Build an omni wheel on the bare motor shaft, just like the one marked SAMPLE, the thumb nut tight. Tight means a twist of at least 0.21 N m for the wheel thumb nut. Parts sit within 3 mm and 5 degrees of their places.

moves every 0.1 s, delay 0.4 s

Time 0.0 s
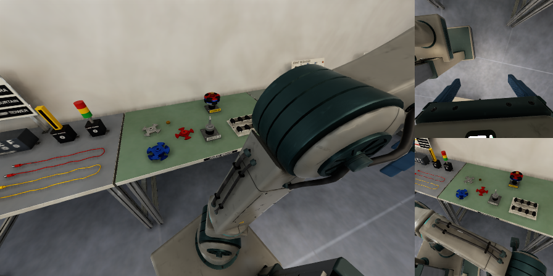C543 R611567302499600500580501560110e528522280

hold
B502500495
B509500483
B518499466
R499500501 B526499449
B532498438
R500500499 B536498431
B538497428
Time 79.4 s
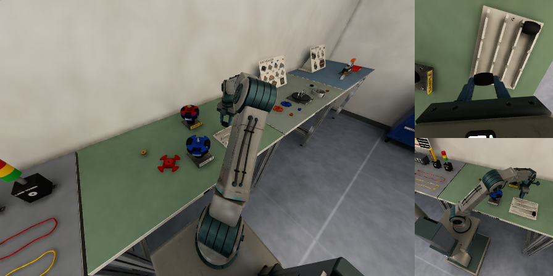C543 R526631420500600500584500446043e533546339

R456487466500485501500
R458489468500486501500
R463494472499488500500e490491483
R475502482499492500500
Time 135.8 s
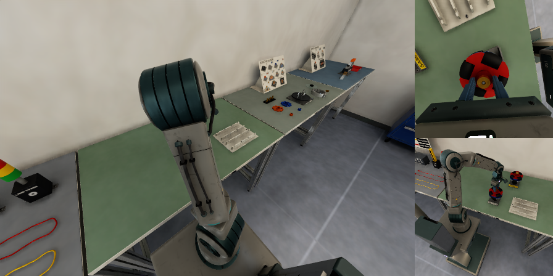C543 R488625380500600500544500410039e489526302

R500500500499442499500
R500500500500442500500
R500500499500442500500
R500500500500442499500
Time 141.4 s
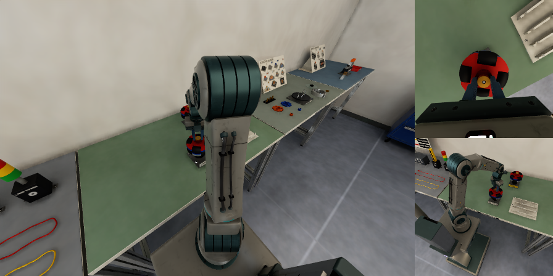C543 R488625380500600500600500501029e507524305

R502499500500559500500
R502499500500558500500
R502499500500558500500
R502499500500558500500
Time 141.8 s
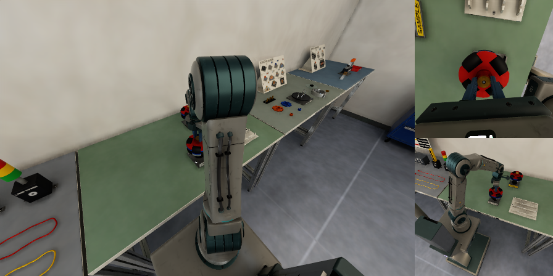C543 R488625380500600500568500427029e506524305

R502499500500559500500
R502499500500559500500
R501499500500547500500
R501499501500524500500
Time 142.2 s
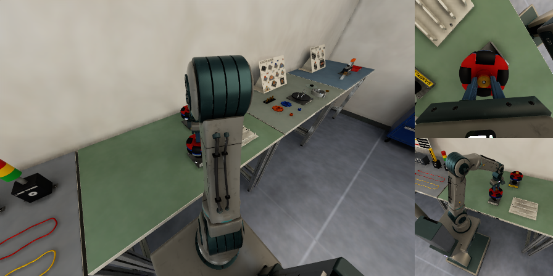C543 R488625380500600500491500400029e504524305

hold
hold
R501499502501511500500
R501499502501519500500
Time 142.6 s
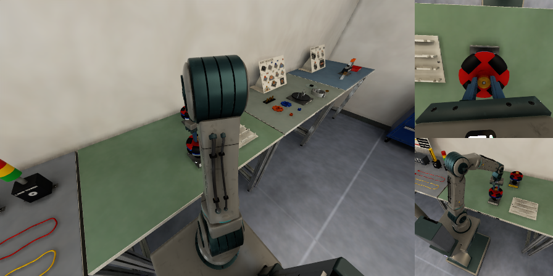C543 R488625380500600499424499435028e503524304

R501499502501516500500
hold
hold
hold
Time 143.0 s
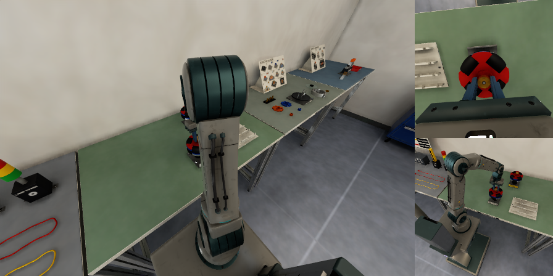C543 R488625380500600499418499443028e503524304

R501499501500508499500
R501499501500516499500
R501499501500516500500
hold
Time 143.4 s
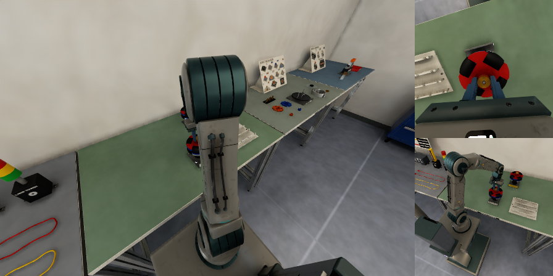C543 R488625380499600500411499454029e502524304

hold
hold
R502500501501501500521
hold
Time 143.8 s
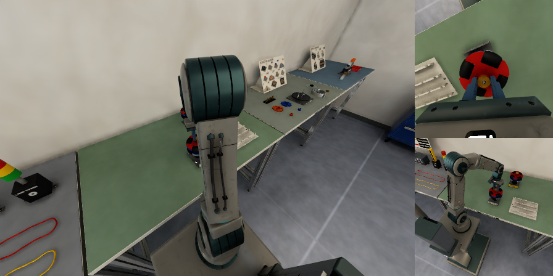C543 R488625380500600500405500469029e502524304

hold
hold
R500497500
R500492500e497499496
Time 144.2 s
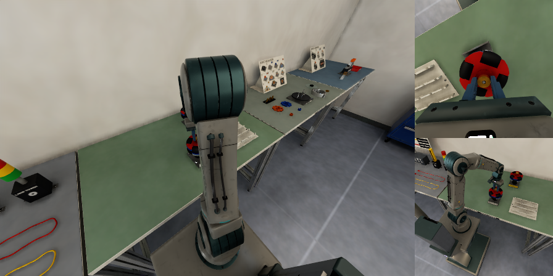C543 R488625380500600500404500471043e502524304

R500483500e497498493
R499473499e500497489
R500464500e502497487
R500456500e502497486
